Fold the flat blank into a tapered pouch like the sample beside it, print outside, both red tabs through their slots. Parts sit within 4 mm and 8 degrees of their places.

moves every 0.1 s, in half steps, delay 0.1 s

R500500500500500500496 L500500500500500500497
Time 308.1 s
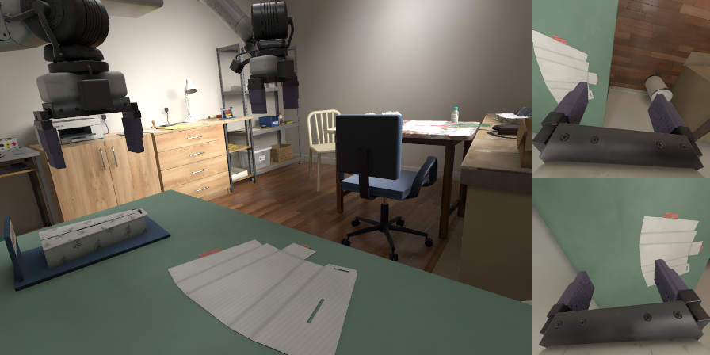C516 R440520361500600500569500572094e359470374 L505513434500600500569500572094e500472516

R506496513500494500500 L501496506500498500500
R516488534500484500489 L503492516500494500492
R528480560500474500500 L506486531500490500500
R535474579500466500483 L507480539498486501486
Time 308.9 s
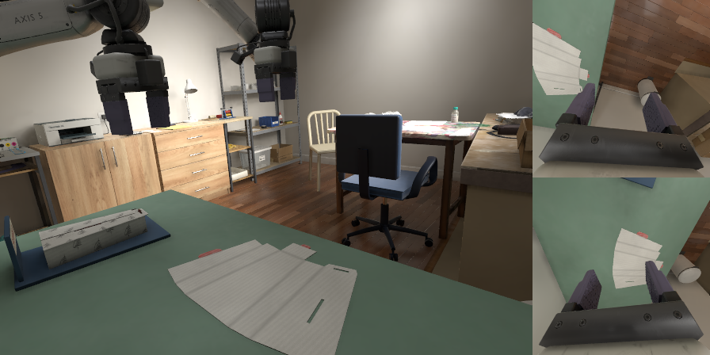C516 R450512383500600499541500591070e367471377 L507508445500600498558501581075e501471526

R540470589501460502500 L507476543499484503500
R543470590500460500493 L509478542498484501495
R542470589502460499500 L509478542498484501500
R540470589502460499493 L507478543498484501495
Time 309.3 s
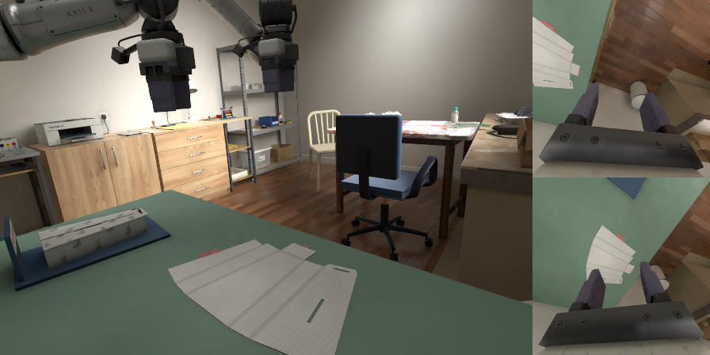C516 R458506402500600499513501599056e379472380 L508503454499600498549502587065e502470534

R540470589500460500500e570486518 L508476545500482500500
R541470591500460500493e577470508 L508478545500482500494
R542470589500460500500e579464509 L509478542498484501500
R542468589501460502496e583458512 L509478542499484503497e508476545
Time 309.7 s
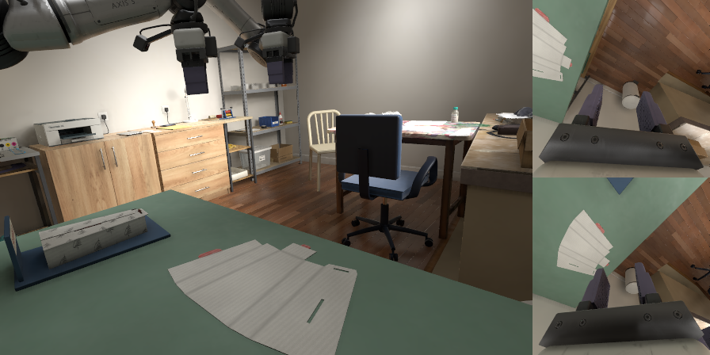C516 R467500420500600500484500599042e393469384 L510498463499600497537503593054e502468543

R537472582501464502500e575466518 L508478540500484500500e513472541
R533476569500468500500 L507482534500486500500
R521484550502476499500 L504488522498492501500
R513490532502486499500e528484509 L502492514499494503500
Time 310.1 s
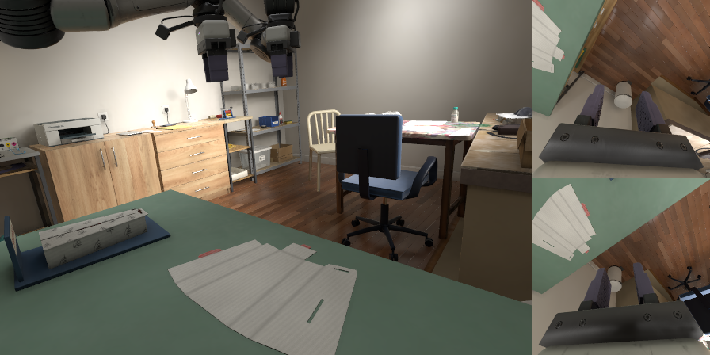C516 R474495436500600499460501592038e408462387 L511494471499600496528504596051e503463552

R507494514500494500500e517484499 L501496506
hold
L501500502
hold
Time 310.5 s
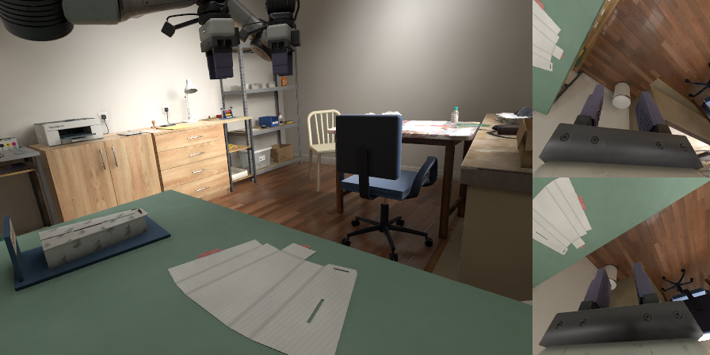C516 R475494439500600500456500590038e412459388 L512493472498600496526505596051e503462554

R500500500
R500504500 L500502500
R500512500e500512500 L500512500e500510500
R500524500e500526500 L500524500e500524500
R500536500e500538500 L500536500e502538499
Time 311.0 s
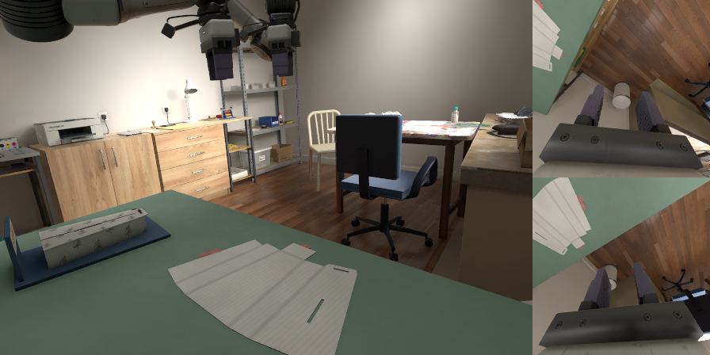C516 R475495439500600500456500590038e412460389 L512494472498600496526505596051e503463554

R500546500e500544500 L500546500e500544500
R500556500e498548501 L500556500e498548501
R500554500e496548502 L498554501e498548501
R498548501e498546501 L497548499e498546501
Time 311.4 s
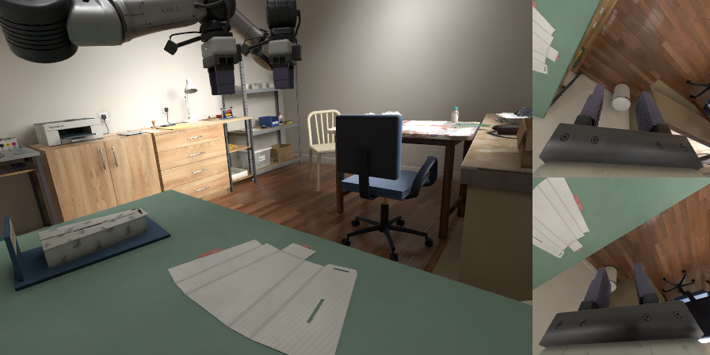C516 R475504439500600500456500590038e412469389 L512504472498600496526504596051e503471554

R500542500e500544500 L499542498e500544500
R500544500e500544500 L502544499e500544500
R500544500e500544500 L500544500e500544500
R500544500e500544500 L500544500e500544500
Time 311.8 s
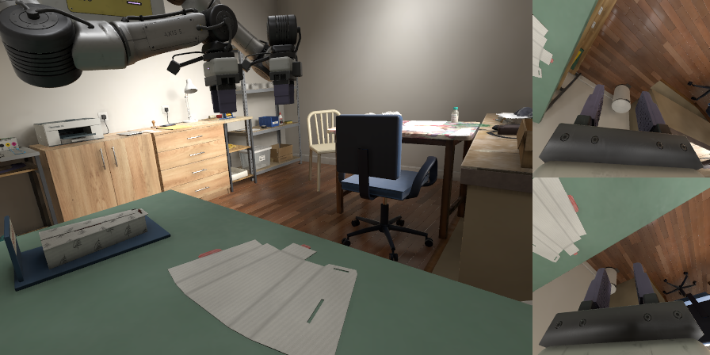C516 R475514439500600500456500590038e411478389 L512513472498600496526505596051e503481554

R500540500e500542500 L500542500e500544500
R500542500e500542500 L500542500e500542500
R500542500e500542500 L500540500e500542500
R500542500e500542500 L500540500e502542499
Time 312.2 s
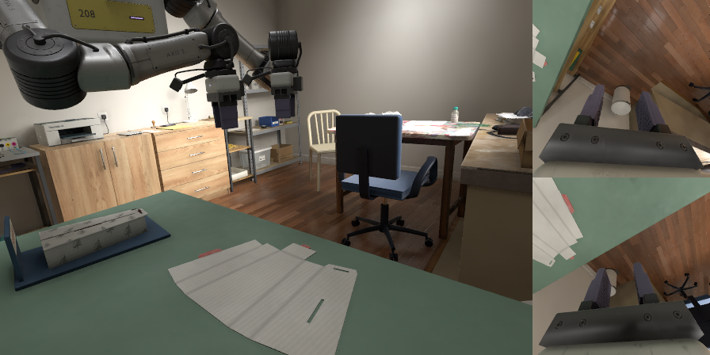C516 R475522439500600500456500590038e411487389 L512522472498600496526505596051e503490554

R500542500e500542500 L500542500e502542499
R500542500e500542500 L500544500e500542500
R500542500e500542500 L500542500e500542500
R500540500e500542500 L500540500e500542500
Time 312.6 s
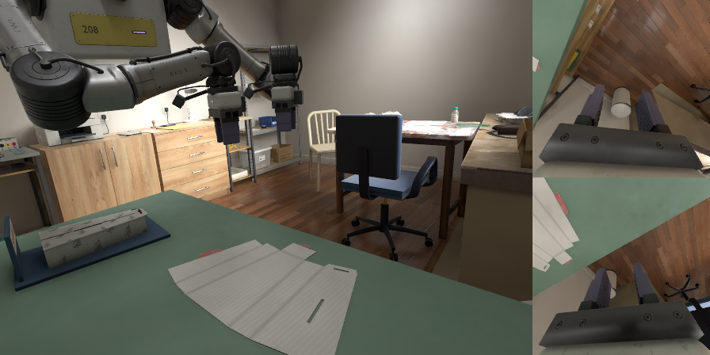C516 R475531439500600500456500590038e411496389 L512531472498600496526504596051e503498554

R500534500e502540499 L500534500e502540499
R500522500e504532498 L500522500e504534498
R500510500 L500510500
hold
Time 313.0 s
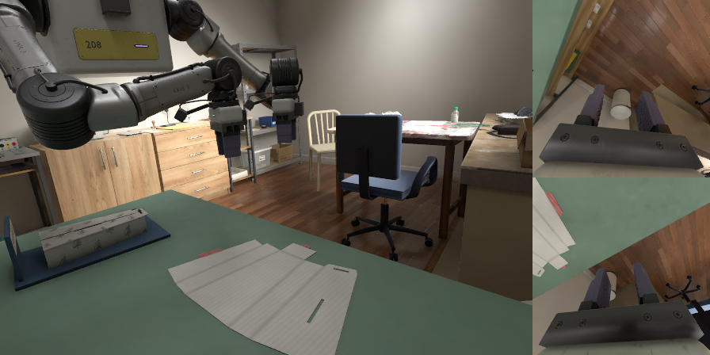C516 R475538439500600500456500590038e412504389 L512538472498600496526505596051e503506554

hold
hold
R500502500 L500502500
hold
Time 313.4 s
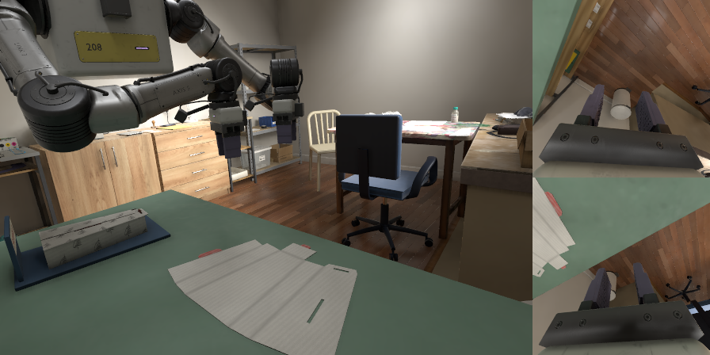C516 R475538439500600500456500590038e412504389 L512538472498600496526505596051e503507554

B503500493
B508500481
B515500465
B522501451
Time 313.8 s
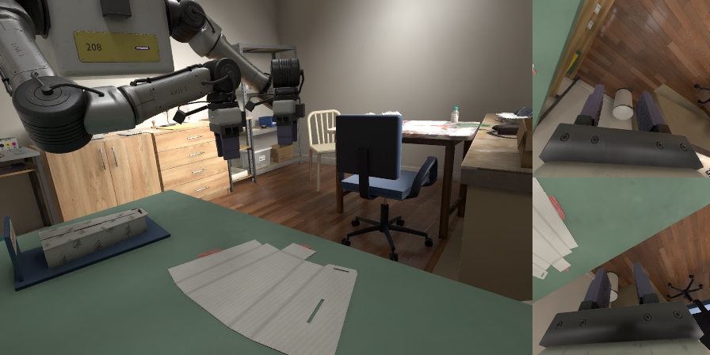C516 R475539435500600500459500591038e411504387 L512538467498600496529504596051e506507551

B527502439
B531503431
B533504425
B534506423
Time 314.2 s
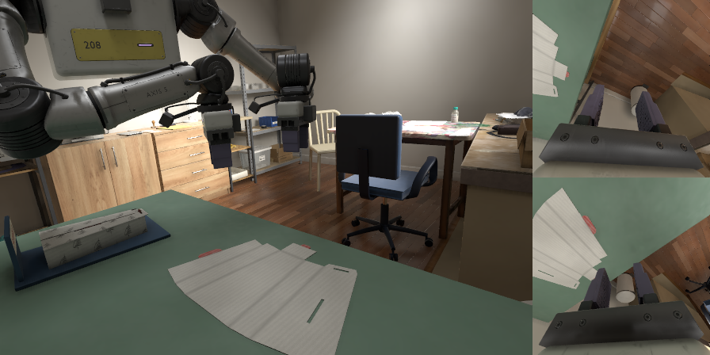C516 R473538413500600500476500597038e402504379 L516538438498600496545504589051e522507524

B533508424
B530509429
B526510437
B521509447
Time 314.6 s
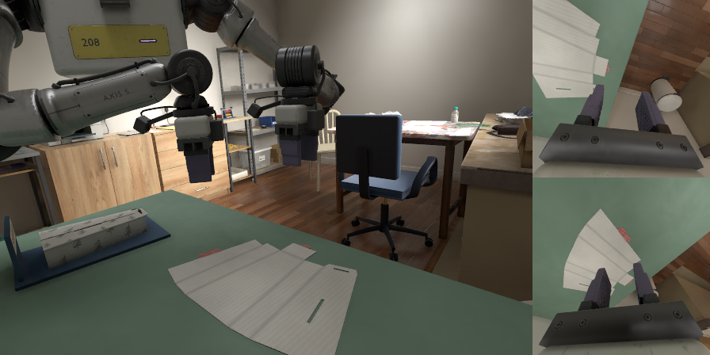C516 R467538390500600500497500600038e390504371 L514538405497600497563504577051e539507487

B516507460
B509505475
B503502490
hold
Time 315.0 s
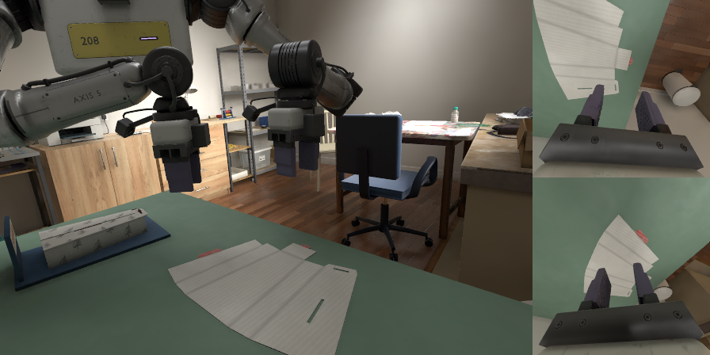C516 R463538380500600500507500600038e384504369 L512538390497600497571505570051e545507466

hold
hold
hold
R500520500500490500500 L500520500
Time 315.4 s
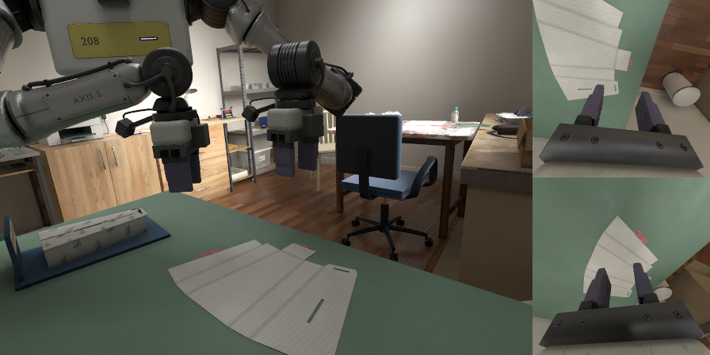C516 R463538381500600500507500600038e383504369 L512538391497600497571505571051e545507466

R499542502500480500500 L499542502
R498564503500472500500 L497564505
R498574503500466500500 L498574506
R498582503500462500500 L498580503
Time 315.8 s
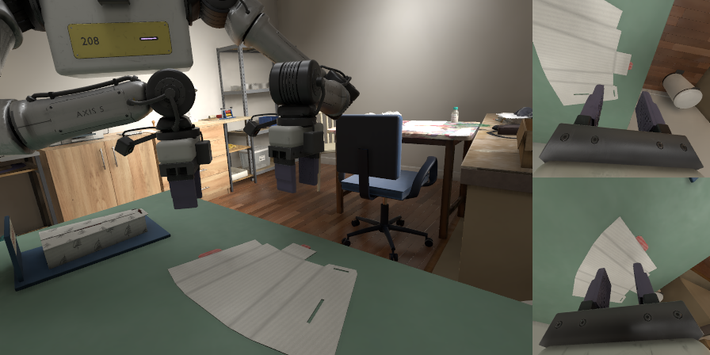C516 R463548381500600500492500600038e383506370 L511547392496600497571504571051e544509468

R496582502500460500500 L499580502
R498582503500460500500 L498582503
R498580503500462500500 L499580504498498499500
R498570503501468498500 L498570503
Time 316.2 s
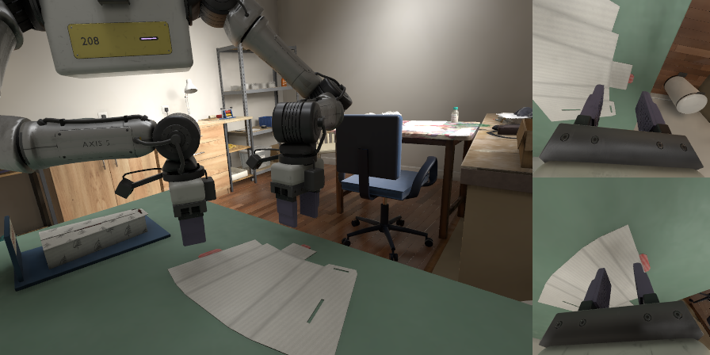C516 R463565382500600500465500594038e382508372 L511564392496600497571504571051e540513470

R499556502501474498500 L499556502
R500536500500482500500 L499536502
R502520501498490499500 L500520500
R502510501498496499500 L500508500
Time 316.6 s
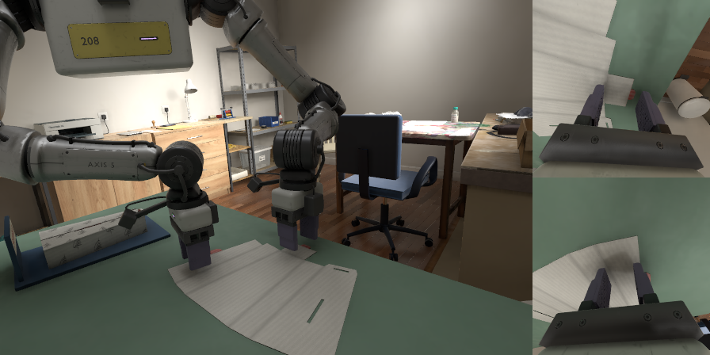C516 R462575382500600500450500586038e383511374 L511575393497600497570505571051e536516471

R498506499500498500500 L498504499
L500502500
hold
hold
hold
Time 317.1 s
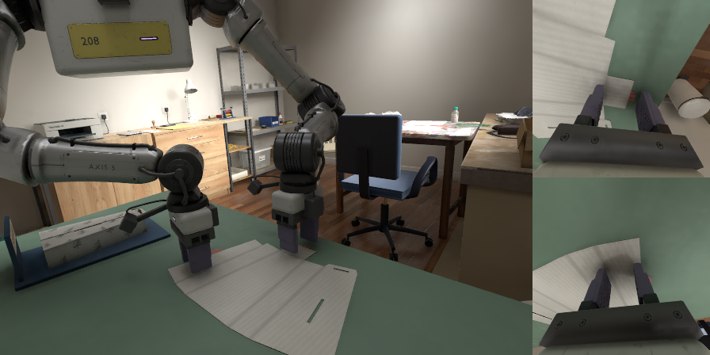C516 R462576382500600500448500586038e383511375 L511575393497600497570505571051e536517471

R504506498 L503506499
R506512495 L506510499
R507516497 L506514499
R503516499 L501512498
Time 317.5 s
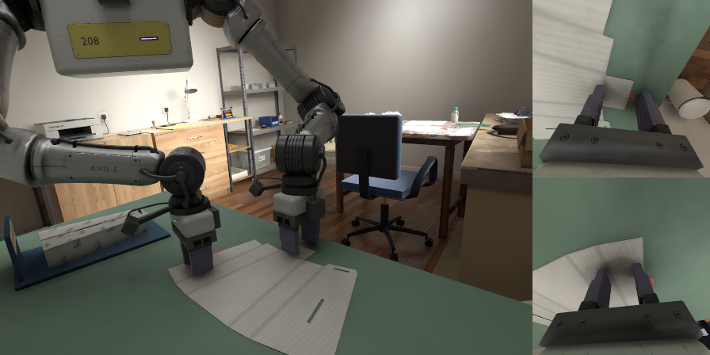C516 R463578381500600500448500586038e384511375 L512577392497600497570505571051e536517471

L493508493
R499510502 L488502489
L490498490
L495496494
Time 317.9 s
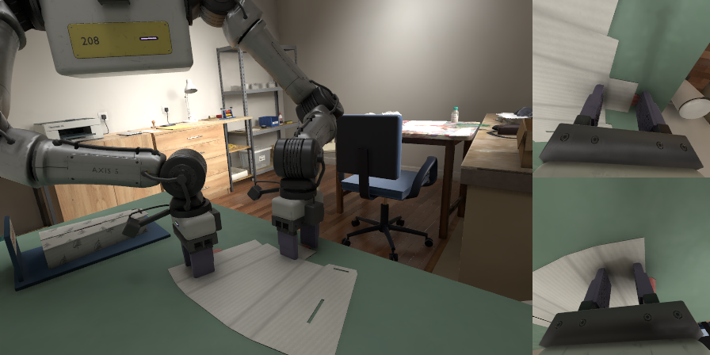C516 R463578381500600500449500586038e384511376 L511578391497600497570504571052e534518470

L495492497499500502497
L495486497
R499510502 L495482497
L497484498499500502497
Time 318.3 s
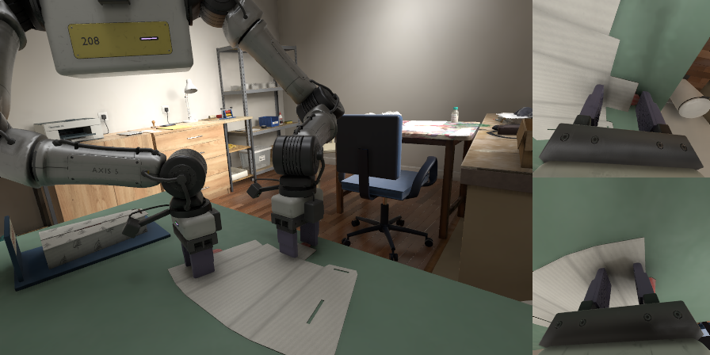C516 R463578381500600500449500586038e384511376 L511576391497600497570504571051e535518470

L504496505500500500500
L511508512
L509516511
L504518505
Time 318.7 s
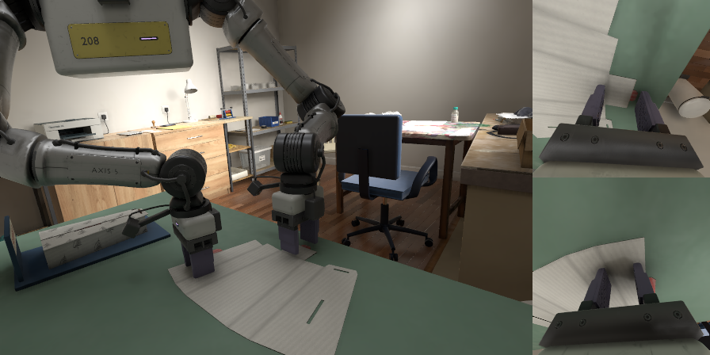C516 R463578381500600500449500586038e384511376 L511576392497600497570504571049e535517470

L495512497
L490504493
L491494492
L495488494
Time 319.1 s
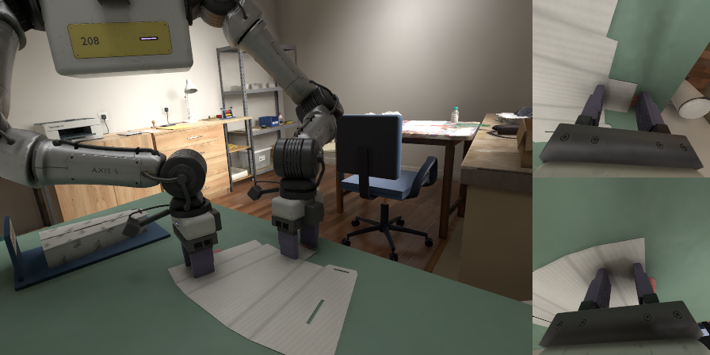C516 R463578381500600500449500586038e384511376 L511578391497600497570504571050e534518470

L493482493498500503500
L493478495494500505500
L495476497494500505500
L493476495494500505500
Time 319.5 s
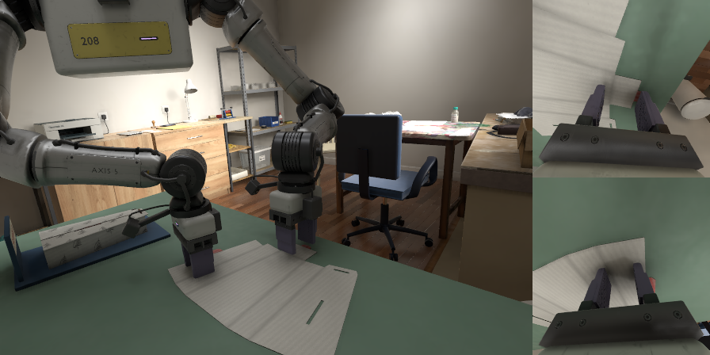C516 R463578381500600500449500586038e384511376 L510574390495600495570507571049e535518470

L491478492493500507500
L491480492493500507500
L488484489
L484488484499500502493
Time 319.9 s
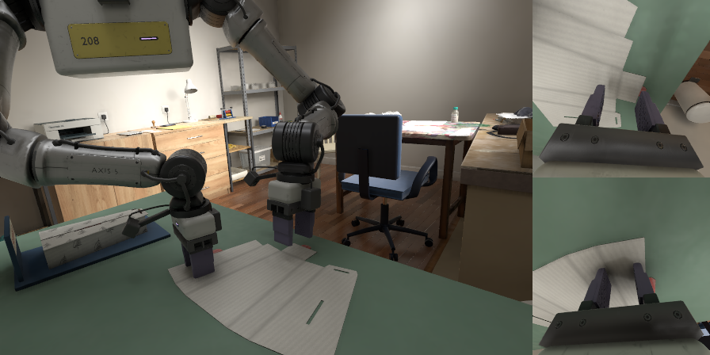C516 R463578381500600500449500586038e384511376 L508570388491599490570513571049e536517471

L483496483
L486502485500500500487
L485508487
L486510485
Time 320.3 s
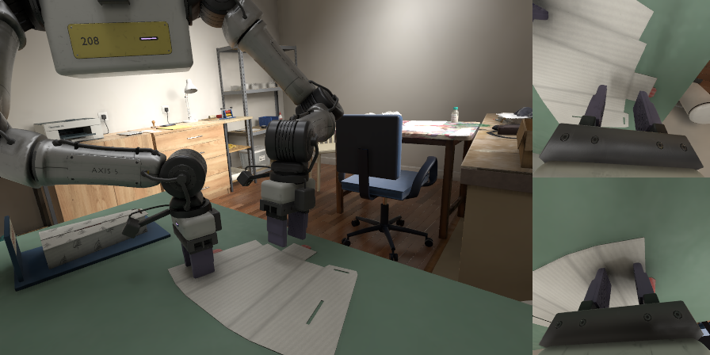C516 R463578381500600500449500586038e384511376 L505569385491599490570514570039e534518468

L484516484
L486520485
L483524486
L486524488
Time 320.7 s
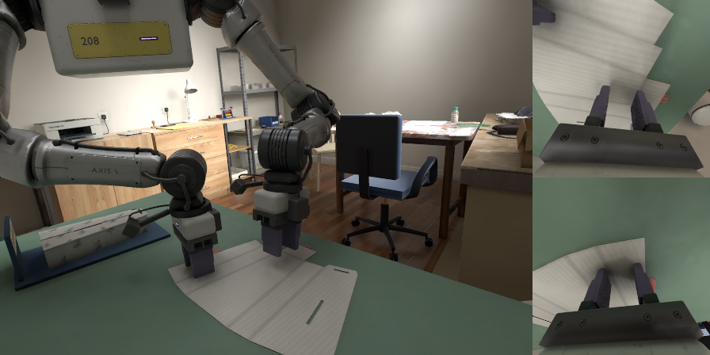C516 R463578381500600500449500586038e384511376 L501573382491599490570514571036e531521464

L490520490505500496500
L495516494507500493500
L497510498506500495500
hold
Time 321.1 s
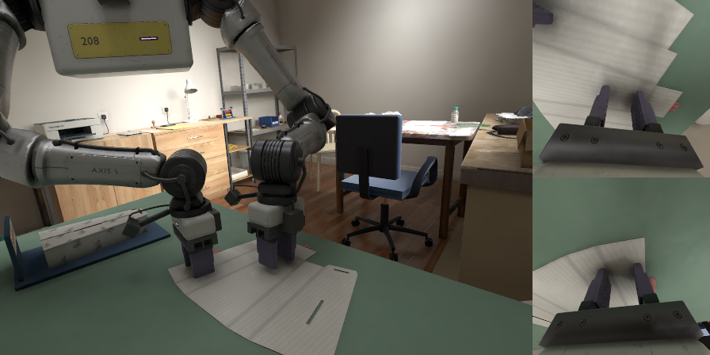C516 R463578381500600500449500586038e384511376 L499577379493600493570510571036e527523461

L502500501
hold
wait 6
L504492505501500498500
L506480509502500497500
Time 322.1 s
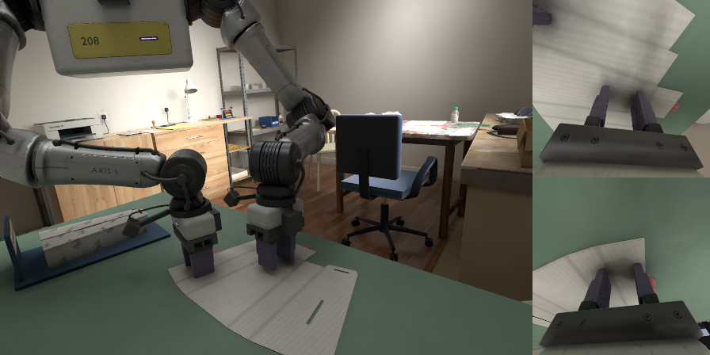C516 R463578381500600500449500586038e384511376 L499577380494600494570509571036e527523460

L514470515506500495500
L520468521506500495500
L528476526507500493500
L529490532507500493500
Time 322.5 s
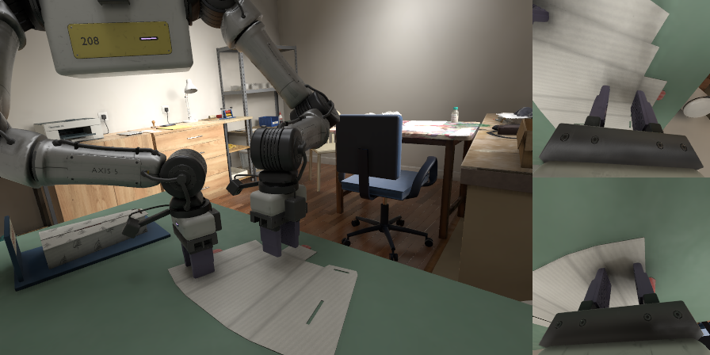C516 R463578381500600500449500586038e384511376 L502571383498600497570504571036e530521461

L520498524e521486512
L513500516e516490509
L507500507e507494505
hold
